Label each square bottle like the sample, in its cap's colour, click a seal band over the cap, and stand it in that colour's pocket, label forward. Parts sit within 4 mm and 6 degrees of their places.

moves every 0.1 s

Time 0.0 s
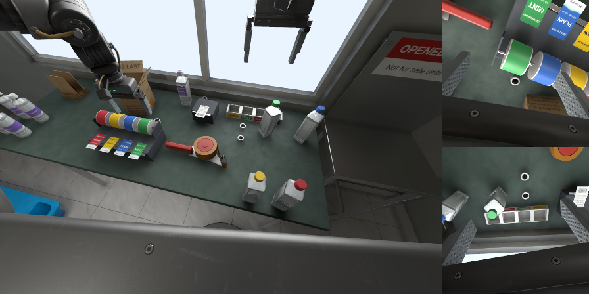C555 R538554357500600500400500506110e572484302 L424602357500600500400500506110e387515312

R500500500500500500474 L500500500500500500460
R501502498501496500500 L505501499502504500460
R503505494503490501500 L513503498504509499460
R506509490505481502500 L522505496507517498460
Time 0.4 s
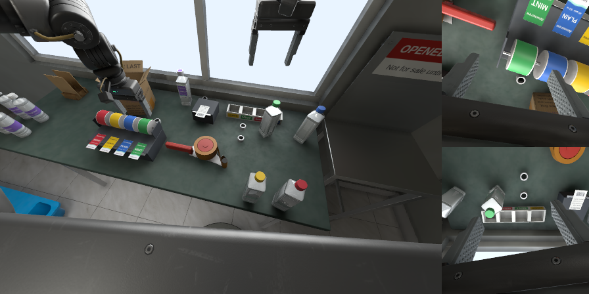C555 R539556356499600503400499497084e575484301 L428603357501600504401501515082e387515311

R509513487508473502500 L529507495510524498461
R511516486510467502500 L529509494513530499500
R511517486511465501500e541499488 L525510494514532500500e495504498
R510517488511464499500 L518511495515533502500e493505497
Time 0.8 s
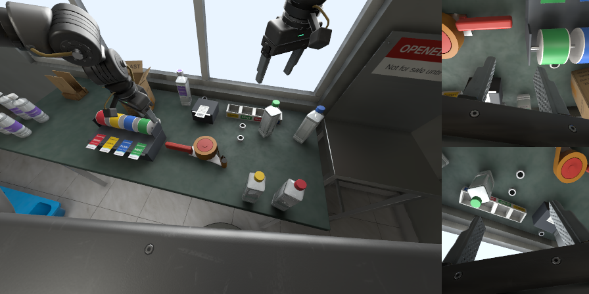C555 R542563350494599515413502451084e592484298 L438607355507598520416494555050e385517311

R509518490512463498500 L511511495516533503500e488508494
R510518493513464497500 L503511496517532505500
R511518494514464496500 L498510496517532506500
R511517496514465494500 L492510497517531508500
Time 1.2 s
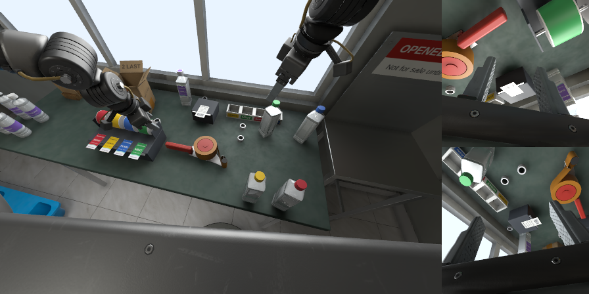C555 R547570347487595529449519416084e605486294 L440611353513591539451472582050e379522308

R512518498515465493500 L487510496518531509500
R511517500515466492500e522510496 L482510497519530511500e464535472
R511518501516466490500e521511497 L478510497520529512500
R511517502517467489500e520513498 L476509497519526513500
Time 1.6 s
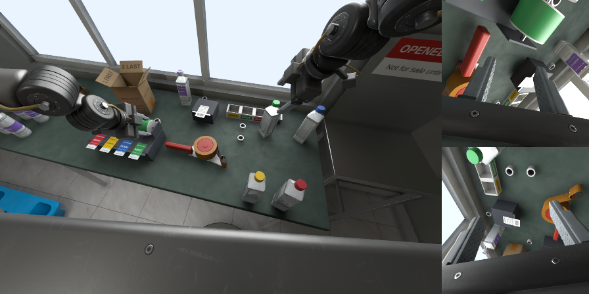C555 R552578348481589542497542409084e614490292 L432615352519581556493445583050e365535297

R512517504517467488500e523517499 L475508497518524514500
R513517506517468487500e525523502 L479506498515519512500
R513517507518469486500e529532505 L485504499511514509500
R513517508519470485500 L491502500507508505500
